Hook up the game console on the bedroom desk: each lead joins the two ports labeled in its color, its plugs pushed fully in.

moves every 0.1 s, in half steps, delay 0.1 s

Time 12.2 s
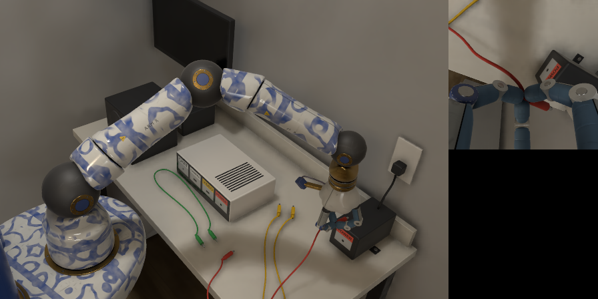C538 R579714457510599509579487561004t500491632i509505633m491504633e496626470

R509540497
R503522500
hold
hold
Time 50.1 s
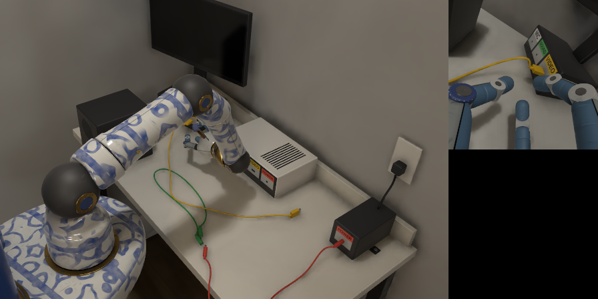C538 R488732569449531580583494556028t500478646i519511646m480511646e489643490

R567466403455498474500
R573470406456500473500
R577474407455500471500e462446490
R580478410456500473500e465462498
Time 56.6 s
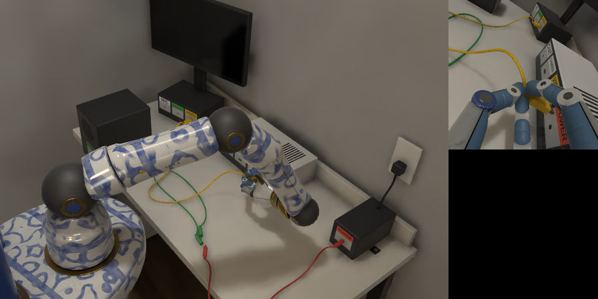C538 R527730517449529581584498554001t500496647i509507647m490504647e510646457

R483506514515500510500t500508496i490493495m510496495
R493504507508500506500t500507496i491493495
hold
hold
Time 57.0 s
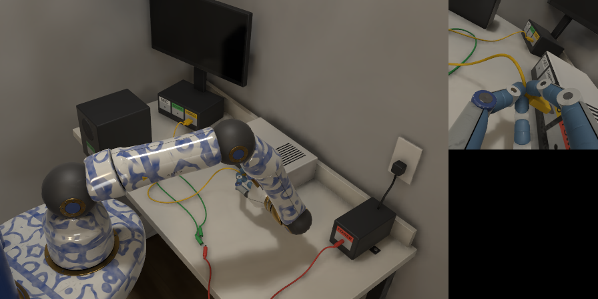C538 R524731520448517583584498554001t500496647i509506647m490504647e512652456

Rm510497495
hold
R497502503
R497510511503498500500
R496520521504496501500e501534516
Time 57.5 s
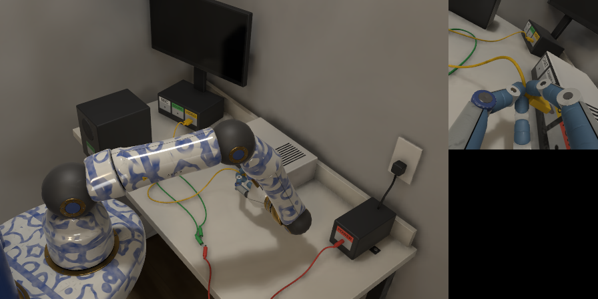C538 R524731521447517583584498554001t500495647i509506647m490503647e512653456

R496530530507494501500e501550518
R495534535508494503500e500560517
R498530533507496501500t500508496m510496495
R503524525506498500500m510497495
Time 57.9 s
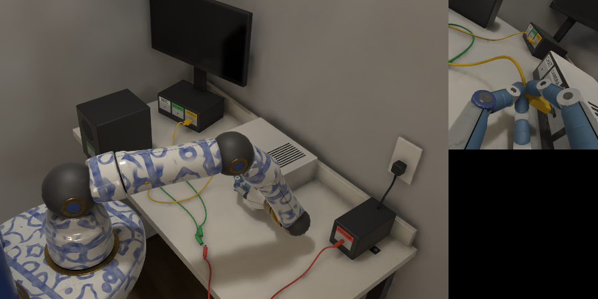C538 R523737527443512581582497558001t500495647i509506647m490503647e513663460

R506514517
R506508509
R503502503
hold
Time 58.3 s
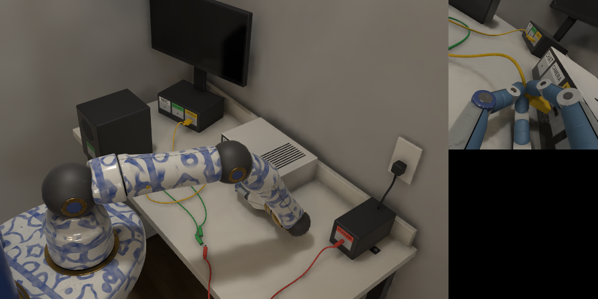C538 R523740530443510581581495558001t500495647i509506647m490503647e512670461

hold
R504500501
R506498503
R504498504
R503500503
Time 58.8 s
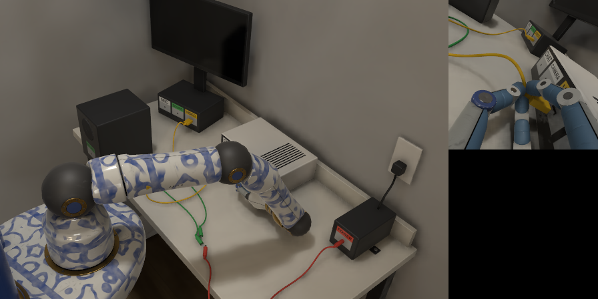C538 R524740531443510581582496558001t500495647i509506647m490503647e512670461

R503500503
R503500503
R503500503
Ri490493494m511496494
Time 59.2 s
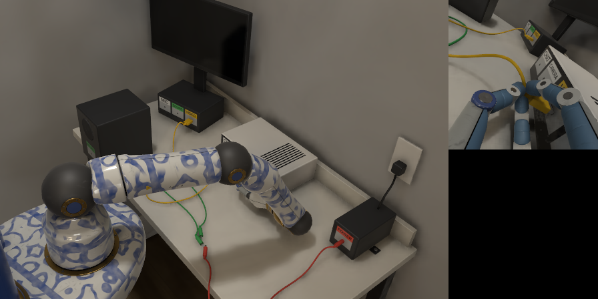C538 R525740531443510581581495558002t500495647i509506647m490503647e512671461

Rt500510495i489492494m512496494
Rt500511494i488492493m513495493
hold
R507502501507504493500
R514504503513506487500
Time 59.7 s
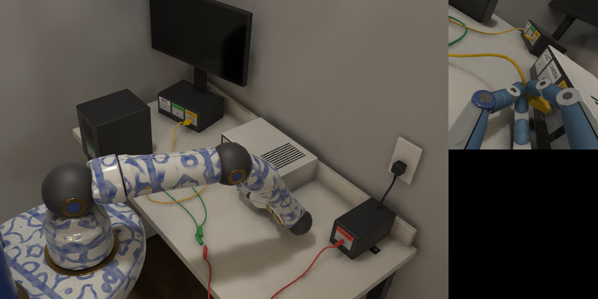C538 R525740531443510582581495558001t500495647i509506647m490503647e512671461

R518504507513506487500
R520502511510506490500
R520500511
R518500510
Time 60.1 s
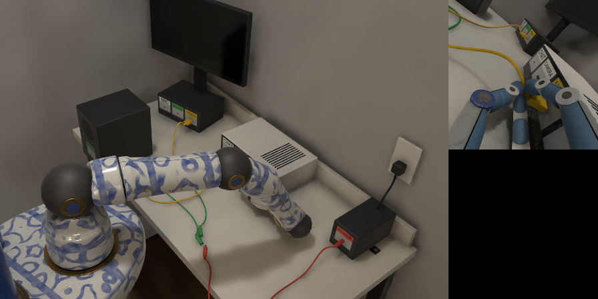C538 R527741532446508584582484554002t500493648i510504647m490500646e513673460

R515498510
hold
R513498510
hold
R511500509m511498494
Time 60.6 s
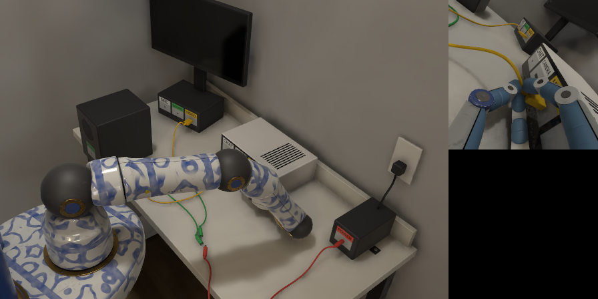C538 R528741532447507584583484554003t500491649i510502646m491498646e513674460

R501498501t500508495i492499496m506501497
R493498496t500496497i502505499m496506500
R493500496t500488498i508509500m490510501
Rt500486499i510509501m489510501
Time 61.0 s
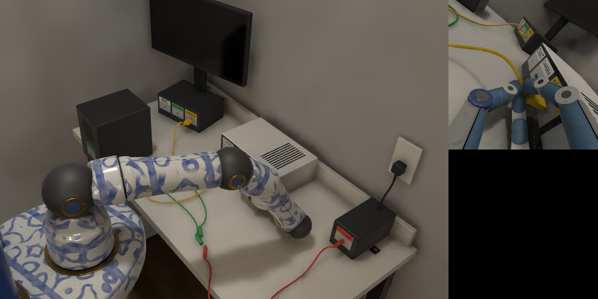C538 R527741532447508585583483553004t500491647i510503646m490500645e513673459

R503500494i509506501m490511501
R509500492t500496500i504503500m491510501
R510500479i501501500m491509501
R510500468m491506501
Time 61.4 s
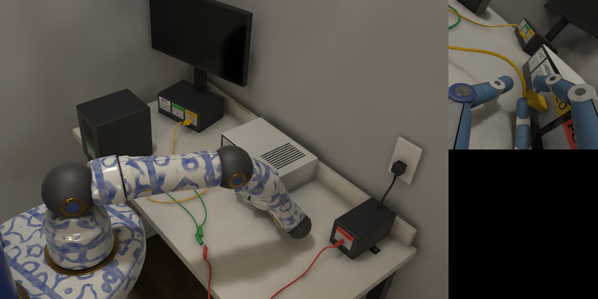C538 R527740531447508584583483553027t500478646i519511646m484511646e513672459

R507498459
R505498459497500500500m494501501
R503498469492500494500m496499501
R504498482485500490500m498497501
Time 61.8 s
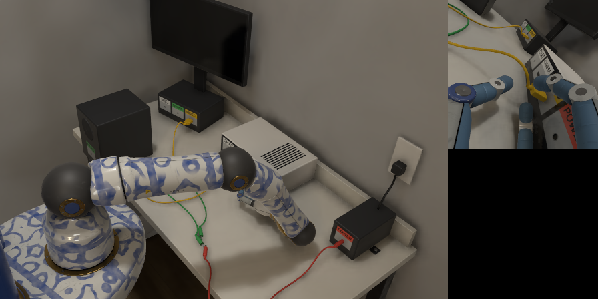C538 R529740524447509584583483554033t500477647i519511646m478517646e514670455

R504494490476500487500m501496501e491442520
R503492492472500483500m504496500
R500492492470498481500m505497499
R499492493470498481500
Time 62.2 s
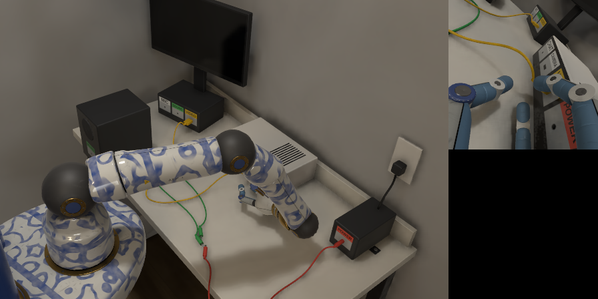C538 R530739521449527582581483556032t500477647i519511646m477513647e513658458

R497490494469500480500
R494490494469500480500
R494490494470500481500
R492490497469500483500
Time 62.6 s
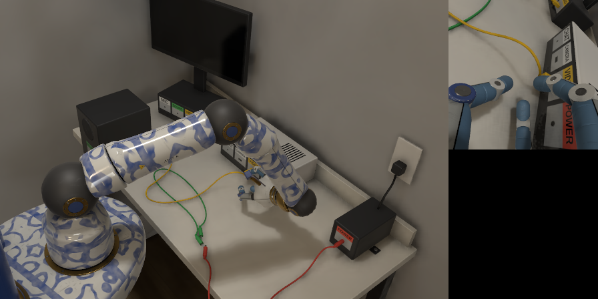C538 R529738519455551573579485559029t500477647i519511646m480511646e507643464

R490488499468500481500
R489488500469500480500
R486486500470500481500
R484486501470498481500
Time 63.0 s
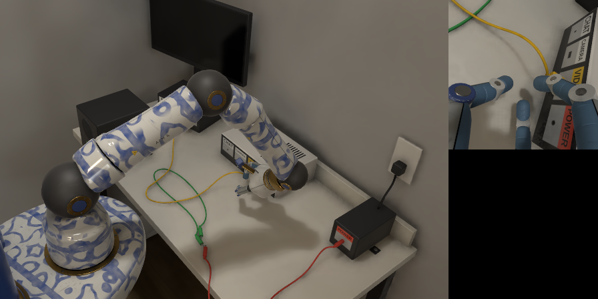C538 R528736518464572560577488562029t500477647i519511646m480511646e498630470

R483486503468498481500e436458543
R482486504469500483500e433464543
R482486504475500483500
R484488504477500486500
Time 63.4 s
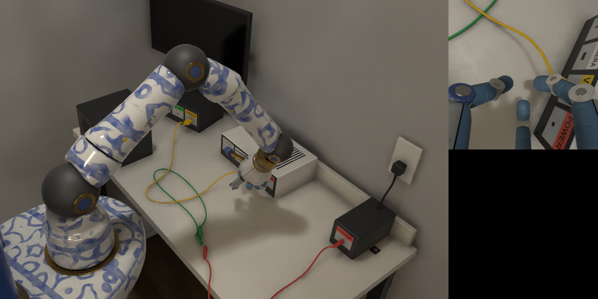C538 R525734518474587542576491565029t500477647i519511646m481511646e485621479

R491492503
R496498501
hold
R500500500
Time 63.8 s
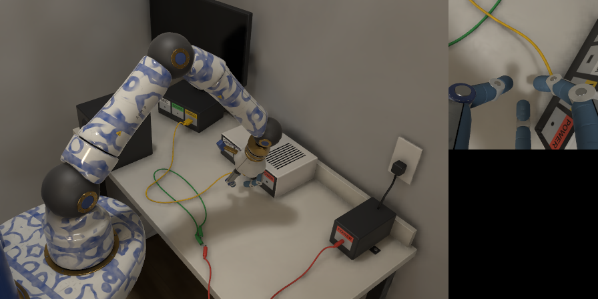C538 R523732518480592533575493565029t500477647i519511646m481511646e479618482

hold
Rt500492503i507504503m493504503
Rt500473506i524514506m476514506
Rt500453503i541523503m459524503
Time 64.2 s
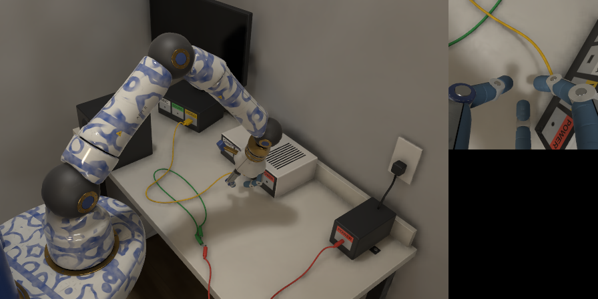C538 R523732518480592533575493565032t500476647i520512647m480512647e479618482

Rt500452497i543525497m457525497
Ri531518494m469518494
Rt500482495
hold
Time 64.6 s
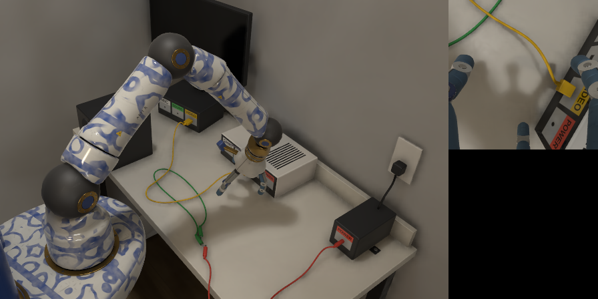C538 R523732518480592533575493565134t500424648i565538649m435538649e479618482

hold
R497500497499500499500t500501500i500499500m500500499
R486496483492504497500t500514500i495497500m505497500
R472492469483508494500i490494500m510494500
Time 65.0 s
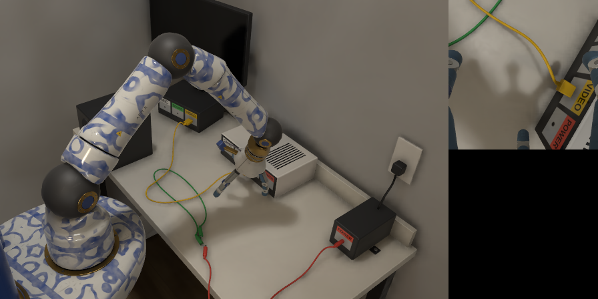C538 R523732518480592533575493565142t500417646i571541647m429541647e479618482

R458490452473512493500t500511500i490495500m511494500
R447490437466516491500t500507500i491495500m510494500
R440488427460518488500t500506500i491495500m510494500
R436488423459520487500t500505500i491494500m510494500e405472521
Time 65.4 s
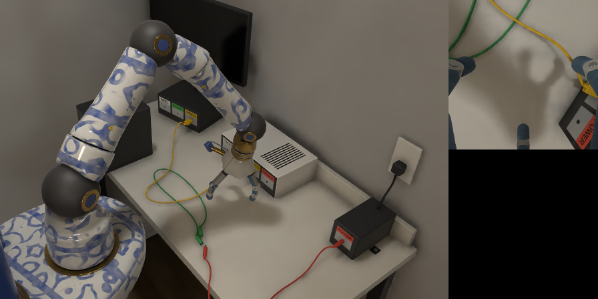C538 R515731508487598518581500559121t500432647i559534647m441534647e468611483

R441490432463518486500t500505500i491494500m510494500
R452492443469516488500t500506500i490494500m510494500
R466494457477512491500t500507500i490495500m510494500
R476496470486506494500t500508500i490495500m510494498
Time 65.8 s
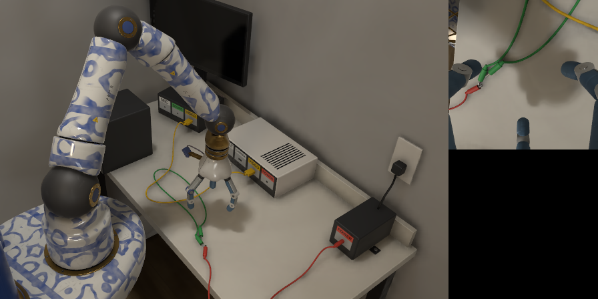C538 R503728493497600494588505547098t500439647i549528647m453527647e451606486

R487498484492502497500t500508500i490494496m510494494
Rt500509500i490494492m510494490
R500500500t500508500i490494489m511494488
Rt500510496i490494489m510494491
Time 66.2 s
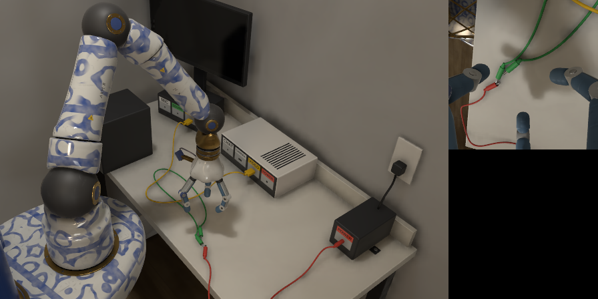C538 R500728489500599488589505544071t500449647i536520643m466519641e446605487

Rt500511492i490495493m510495496
Rt500512489i491495497m509495499
Rt500512490m505497500
Rt500510493i495497499m505497499
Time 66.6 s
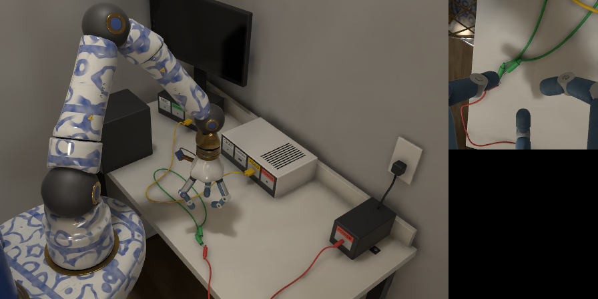C538 R500728489500599487589506544044t500463639i524514633m478513633e446605487

Rt500508497i495497500
Rt500506499i496498500
Rt500505500
Rt500504499
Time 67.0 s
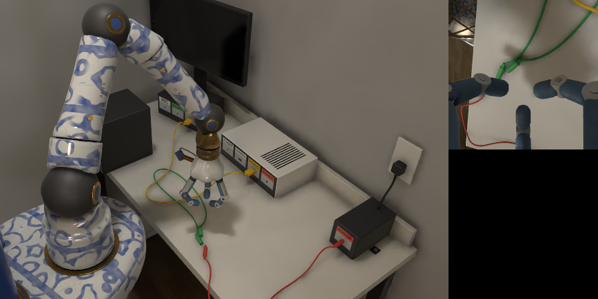C538 R500728489500599487589506544029t500474633i518510633m482510632e446605487

Ri498499499m501499499
Rt500505498i494496496m505497497
Rt500501500i499499499m501499500
R499502499t500503499i496497498m505497498
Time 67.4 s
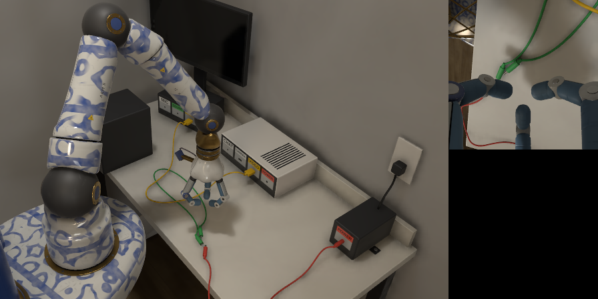C538 R500728489500599487589506544022t500479632i515509632m484509631e446605487

R496512499493494501500t500500501i502501501m499501501
R494522497486488500500i503502502m498502502
R492532497479482498500t500500501
R490538496476478498500m498501501
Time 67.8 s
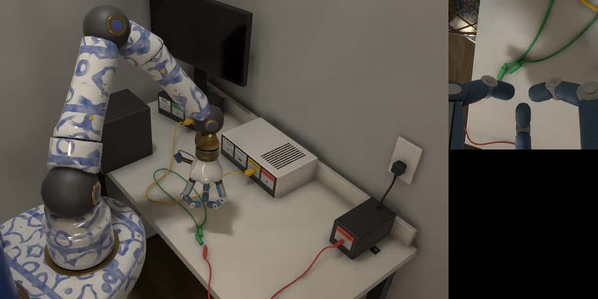C538 R499730488500598482587508548020t500480632i514508631m485508631e445608490

R490546496475476500500
R492552494477478500500
R494554497486486500500
R496550499e500544528
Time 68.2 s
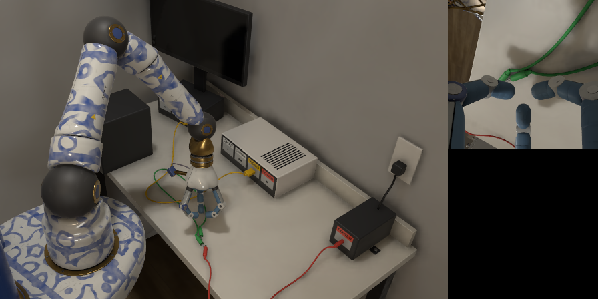C538 R497740487505594466579518559022t500481633i516510633m484510633e442619500

R499534499e503530517
R500520500e503514509
Re503504503
R500502500500500500500
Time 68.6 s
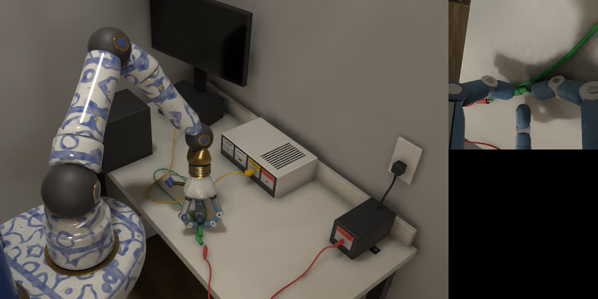C538 R497748486506593463577519561023t500481633i517510633m484509632e442626505

hold
hold
R493500490499500499500
R485500479i501501500
R475500463
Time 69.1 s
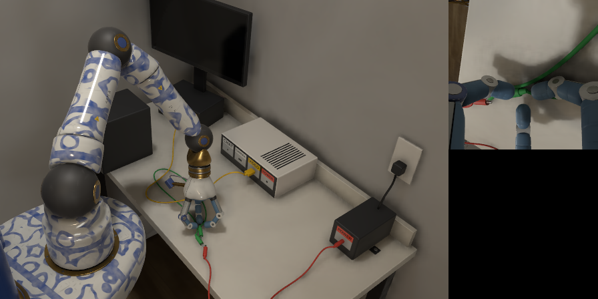C538 R496748486506593463577519561022t500481633i516510632m484509632e442626505

R469498455i502500500
R475484460
R486468474500498500500
R506454503508500500500i500500501
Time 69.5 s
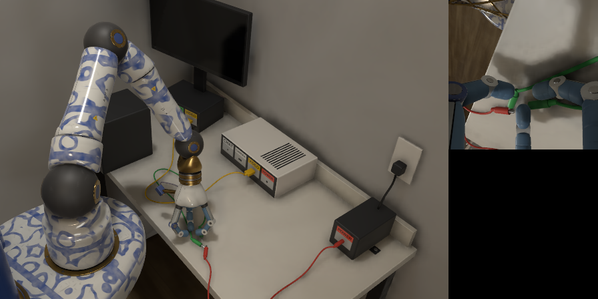C538 R491747478506593463577519561023t500481633i517510632m484509632e440622502

R524452527517500503500i499500500
R532460538525500506500
R534472540528500506500
R527480533524500504500
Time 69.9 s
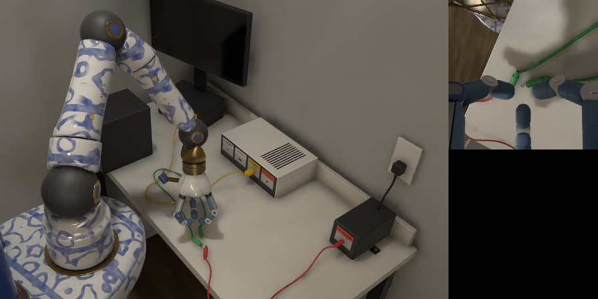C538 R494737482505597474577513563023t500481633i517510633m484509632e443611494

R518486524517500503500
R511492514510500501500
hold
hold
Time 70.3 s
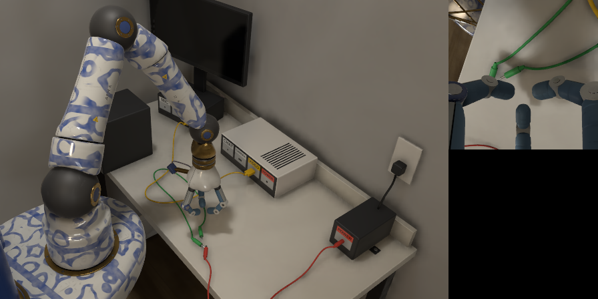C538 R498734488503599487577506564023t500481633i517510632m484509632e450607487

hold
hold
R497516497500498500500
R493534496501496501500
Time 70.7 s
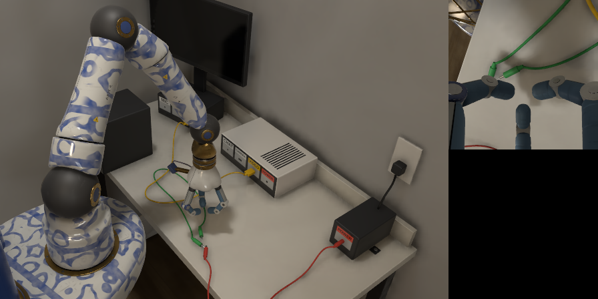C538 R499735488503599488576506564023t500481633i517510632m484509632e450606487

R492550497501496501500
R492556497500496500500
R492552497
R493540499
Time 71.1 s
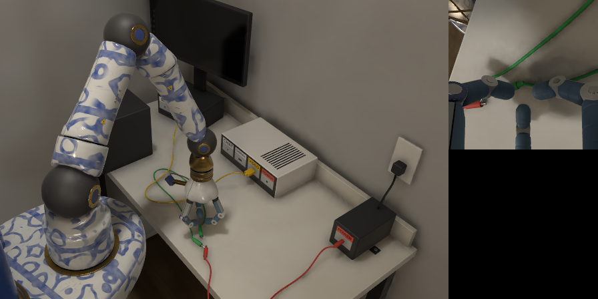C538 R497746487502599487574507566023t500481633i517510632m484509632e455611490

R496526499503500500500
R499514499
R500506500
Ri501500502
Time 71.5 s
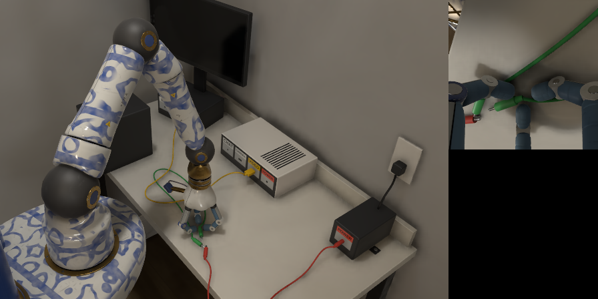C538 R496750487502599489574506567022t500481633i516510631m484509632e460614491

hold
hold
Rt500505500i498499502m504498500
hold
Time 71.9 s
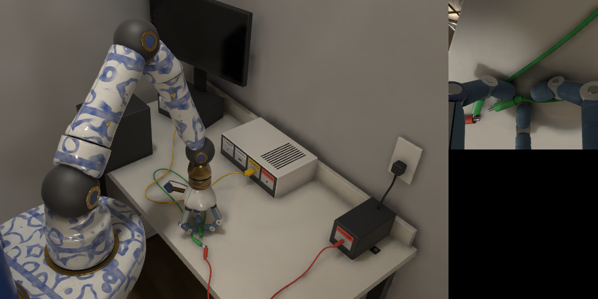C538 R496750487502599489574506567022t500481633i516509631m484509632e460614491

Rt500505500i498499502m504498500
R499502499t500504500i498498502m504497500
Rt500504500i498498502m504497500
Rt500504500i498498502m504498500
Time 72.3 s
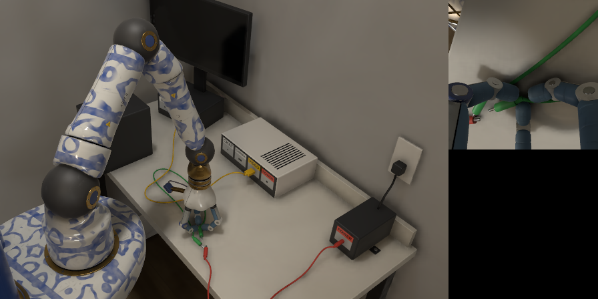C538 R496750487502599489574506567011t500486633i512507631m488507633e460614491

R501500499t500504500i497498501
R501502499t500501499i500500501m502499499
Rt500503498i497498498m505497497
Rt500505496i495497496m508495494
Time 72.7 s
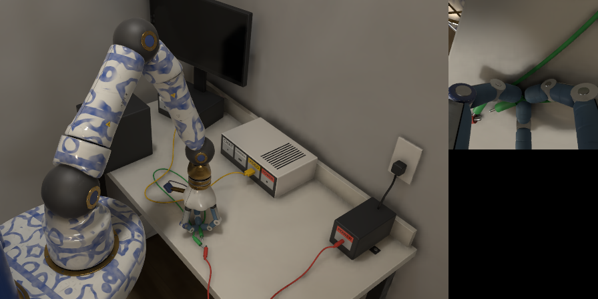C538 R496750487502599489574506567007t500489633i510505632m490506633e460614491

R500500500t500506496i494497496
R500500500
Rt500504498i496498498m506496496
R500502500t500502499i499499500m504497498
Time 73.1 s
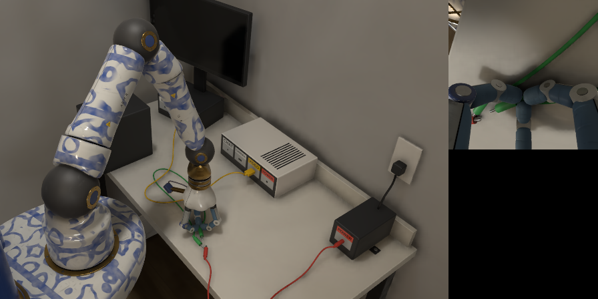C538 R496751487502599488574506567004t500490632i508505630m492505632e460615491

Rm503498498
hold
Rt500503499i498499499m504497498
Rt500504498m505496497
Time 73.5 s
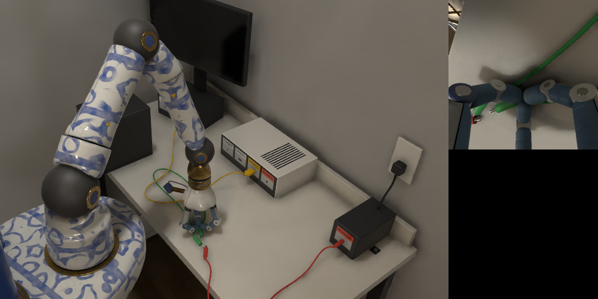C538 R496751487502599489574506567004t500489632i508505631m492505632e460615491

Ri497498498m506496496
Rt500505497i496498497
Ri495497497m507495495
hold
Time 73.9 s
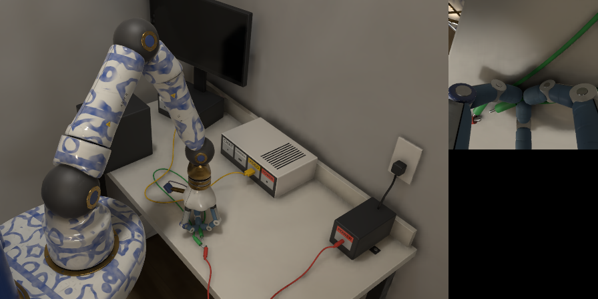C538 R496751487502599489574506567004t500490632i508505631m492505632e460615491

hold
R504484504500494500500
R510464510500486503500
R515446513501474504500i497498498m506496496
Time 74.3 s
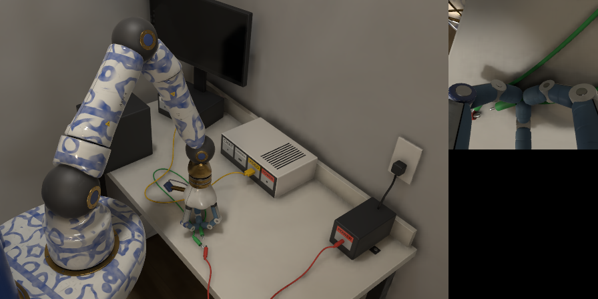C538 R496748487503599489572506569003t500490632i508505631m492505632e459614491

R520432514500460506500t500503498i499499499m504497497
R524418519501448507500t500503499m504497498
R528408520501442507500m505497497
R534402520501440510500t500504498i497498498
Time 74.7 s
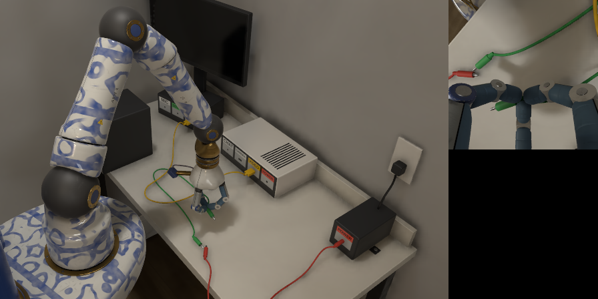C538 R501733491501600491547508588004t500490632i508505631m491505633e455606484

R537400520501440510500m506496495
R539396520503440509500t500505497i496498498m507495495e495470455
R539396520503440506500
R541394522503440506500
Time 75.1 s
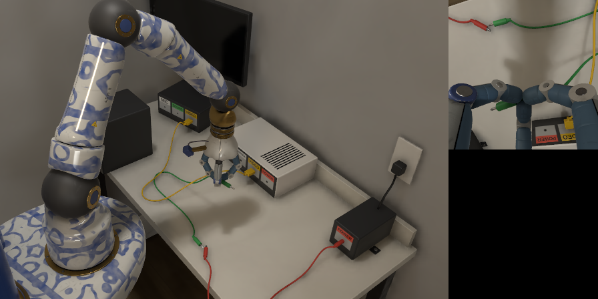C538 R509711495499600492504508600003t500490632i507504631m492506633e453597473

R544394522503438509500i497499498m506496496
R547394522503438509500t500503498i498499499
R547394522504440507500m505496497
R547394522506440506500i499499499
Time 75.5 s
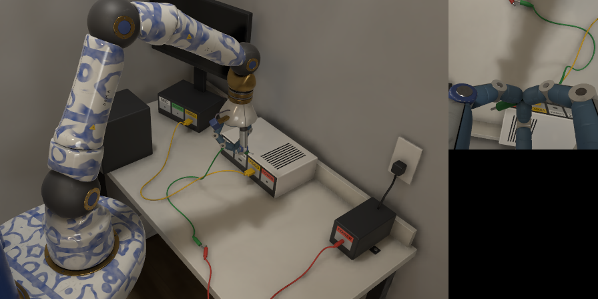C538 R518688500497600494459505591003t500490633i507504631m492506633e455594466

R548396520506440506500m504496497
R549402519506440506500i499500499m504497497
R549412519506444506500t500502499i499500500
R544430516506452506500
